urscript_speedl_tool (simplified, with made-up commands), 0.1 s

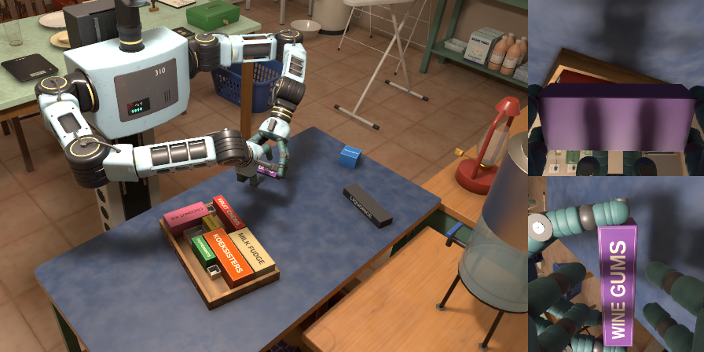R 25 775 1022, 33 70 64, -31 72 -62, 43, tips 19 -30 131, 19 30 131, -19 30 131, -19 -29 131. L 35 788 1040, -32 71 -63, 89 0 -45, 107, tips 19 62 132, 19 -61 133, -19 -61 132, -19 61 132. Base. Camera 913, 3 62 78, 100 -5 0

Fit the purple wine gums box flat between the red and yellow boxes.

right: speedl(in_tool([0.006, 0.000, -0.006, 0.00, 0.00, 0.00]), a=5)
right: rq_move(192)
right: set_thumb([0.000, 0.122, 0.000])
right: set_index([0.000, -0.113, 0.000])
right: set_middle([0.000, -0.123, 0.000])
right: set_ring([0.000, 0.123, 0.000])
left: speedl(in_tool([0.000, 0.000, 0.000, 0.00, 0.00, 0.00]), a=5)
left: rq_move(46)
left: set_thumb([0.000, 0.000, 0.000])
left: set_index([0.000, 0.000, 0.000])
left: set_middle([0.000, 0.000, 0.000])
left: set_ring([0.000, 0.000, 0.000])
set_base([0.000, 0.000, 0.00])
